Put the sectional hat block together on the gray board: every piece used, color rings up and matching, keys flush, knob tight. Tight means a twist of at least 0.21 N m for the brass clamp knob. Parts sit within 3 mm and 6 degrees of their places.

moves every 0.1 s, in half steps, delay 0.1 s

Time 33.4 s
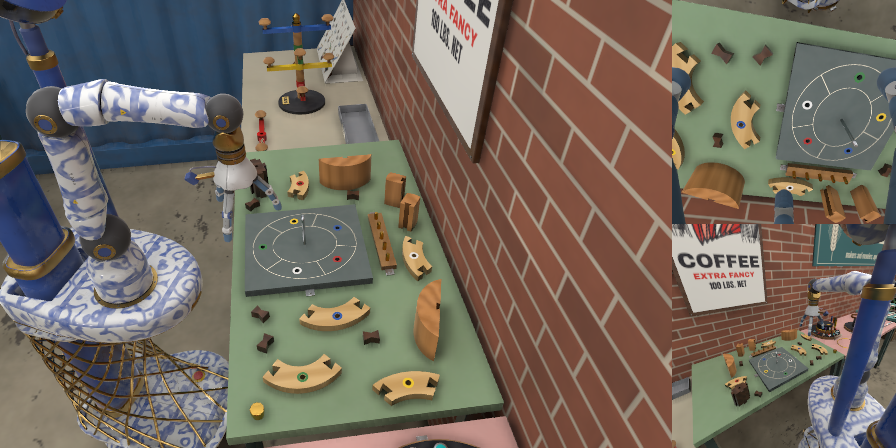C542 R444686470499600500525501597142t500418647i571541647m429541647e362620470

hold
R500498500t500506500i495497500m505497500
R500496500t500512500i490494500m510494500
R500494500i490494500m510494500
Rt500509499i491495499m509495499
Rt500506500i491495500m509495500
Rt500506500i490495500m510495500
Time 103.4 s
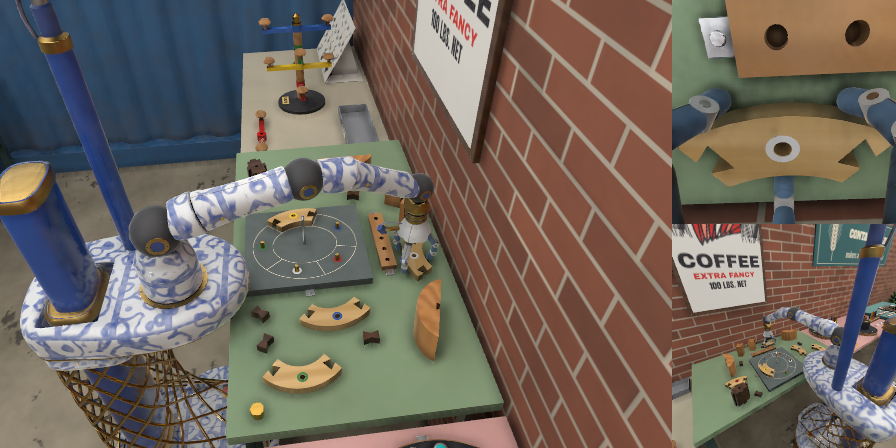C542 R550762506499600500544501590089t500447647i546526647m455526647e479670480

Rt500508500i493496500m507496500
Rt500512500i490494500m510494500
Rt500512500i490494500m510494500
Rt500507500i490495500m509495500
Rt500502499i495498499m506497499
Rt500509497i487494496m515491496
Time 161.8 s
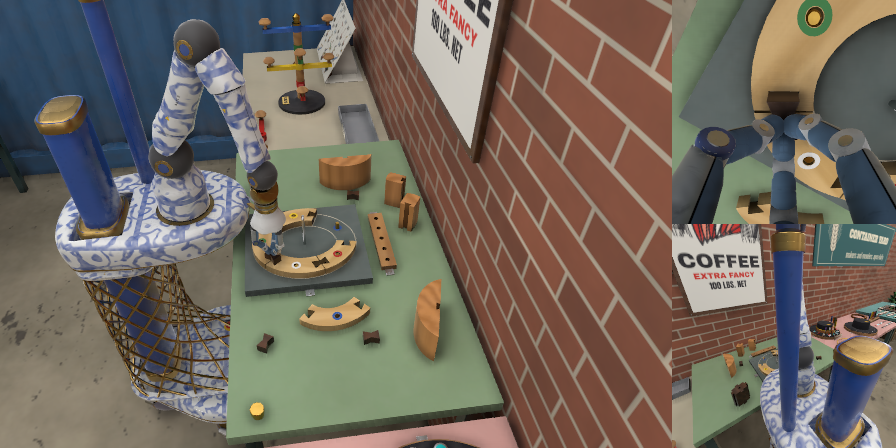C542 R452744500499600501597501526000t500492647i507504648m493504648e425607518

R500520500
R500520500t500505497i493496496m508496496
R500522500t500509495i488494493m512493493
R500522500t500511494i485492491m514492491
R497526500
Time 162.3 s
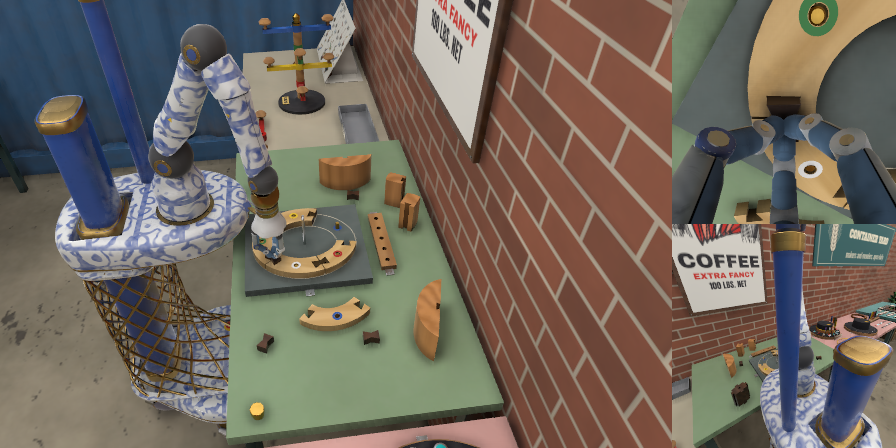C542 R452748500499600500597501525000t500493646i506504647m495504647e428609516

R499526502
R499520502
hold
hold
hold
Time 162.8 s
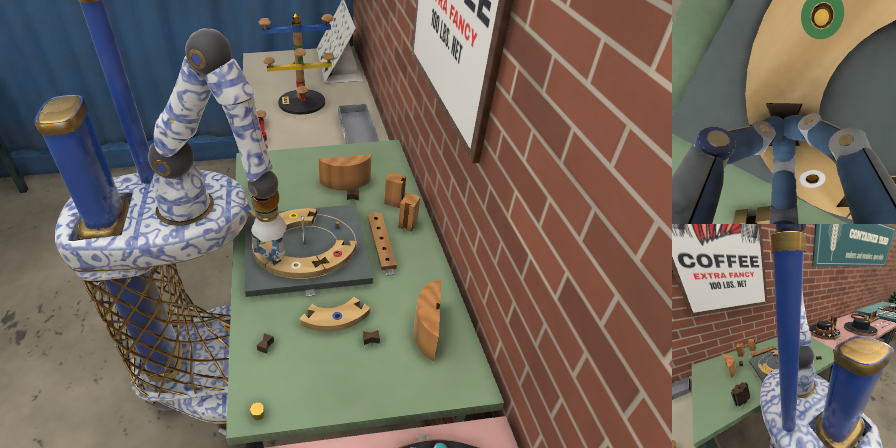C542 R451750500499600500597501526000t500493646i506503646m495503646e431610515

R500500500
R500484500500502500500
R500462500500510500500
R498450496500520500500i486493492
R499458476500528500500t500504497i493497495m507496495
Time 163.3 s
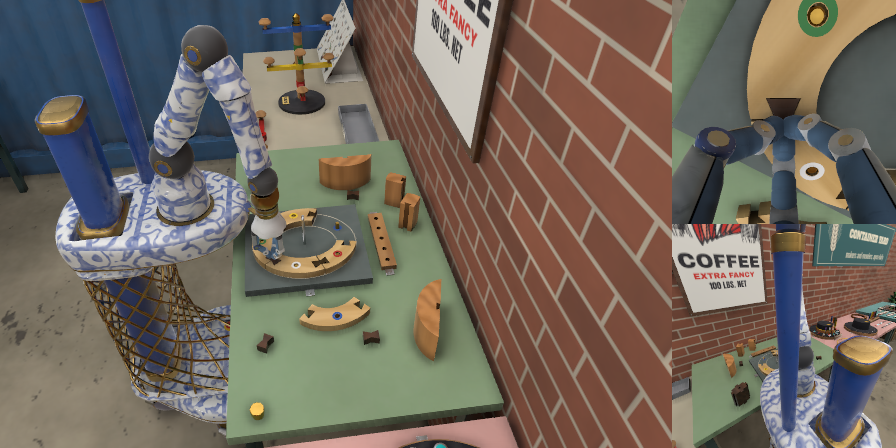C542 R452747500499600500597501523000t500493646i506503647m495503647e427608517

R500474452500532500500t500492499i506504498m494504498
R499490430502534501500t500484500i514509499m485509499
R499502418499534502500t500484500i515509500m485509500
R498506413499536502500t500489501
R499506412500536500500i506503501
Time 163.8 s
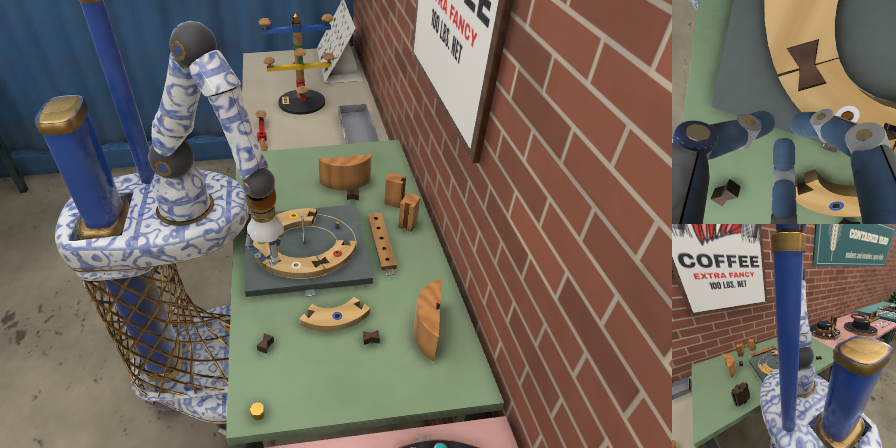C542 R451741486499600501600501494022t500480646i516509645m485509646e424607514

R499508412500536500500
R499508412497534500500
R499508415497534500500
R496506415498536499500
R498506413498536499500e527530463
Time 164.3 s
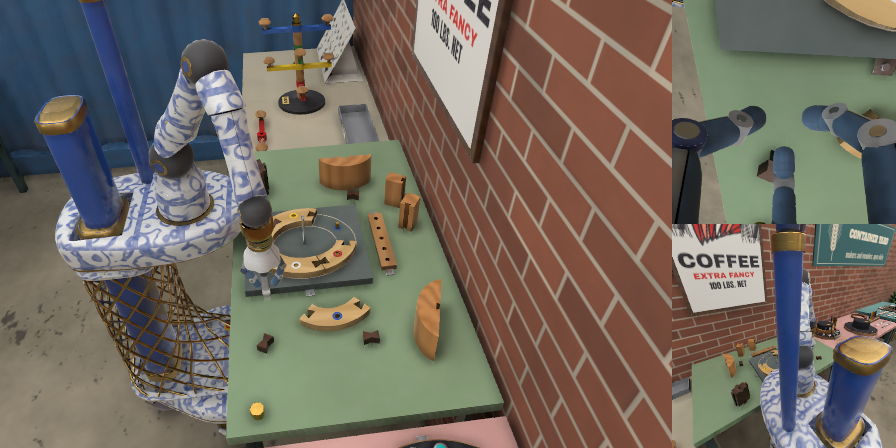C542 R451743463498600501592502462033t500476647i521512646m479512646e431613504

R499508415500534500500
R501508416500534500500
R499510418498536499500
R499522435497534500500
R499534456497530500500
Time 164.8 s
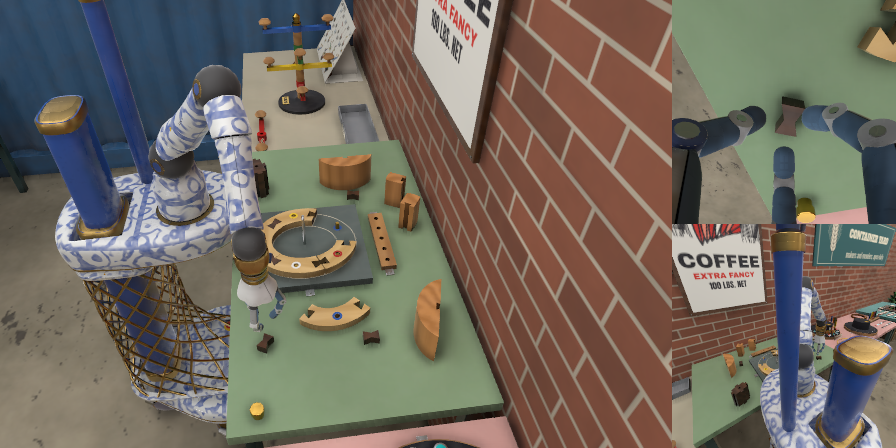C542 R451745438499600502573502431033t500476647i521512646m479512646e439624490

R499536476498524499500
R499530492498516499500
R500516497
R500504500500502500500
R500500500
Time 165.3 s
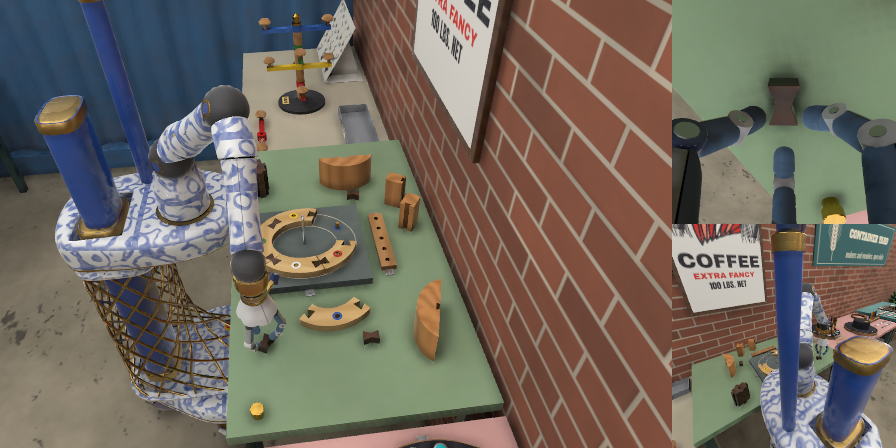C542 R450753434499600501561501421033t500476647i521512646m479512646e441629486

hold
R500502500
R499516502500502500500
R497530500
R499534502498502499500
